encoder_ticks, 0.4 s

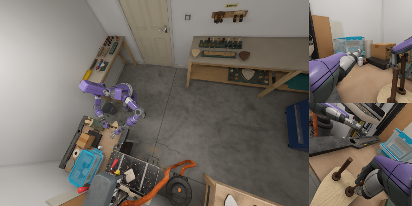R joints 65 25 -52 119 25 -89 40, 474 -13 88, 0 0 -100, 93 37 0, 5, tips 16 35 124, 23 54 125, 6 55 126, -10 42 58. L joints 86 66 -88 107 128 -3 -23, 515 130 99, 11 -65 -75, -89 28 -37, 30, tips 56 -104 74, 27 -144 97, 4 -153 102, -18 -144 97. Torso joints 418. Base. Camera 472 1034 1553, -31 -30 -90, -29 93 -21
2790,2334,1458,3401,2334,1035,2503,5,16,35,124,23,54,125,6,55,126,-10,42,58,3028,2795,1050,3267,3499,2011,1782,30,56,-104,74,27,-144,97,4,-153,102,-18,-144,97,418,0,0,2048

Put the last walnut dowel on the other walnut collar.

2780,2334,1452,3385,2323,1057,2499,0,15,42,122,23,52,124,6,50,124,-10,42,58,3028,2795,1049,3267,3499,2012,1782,30,56,-104,74,26,-143,97,4,-153,102,-18,-145,97,418,0,0,2048
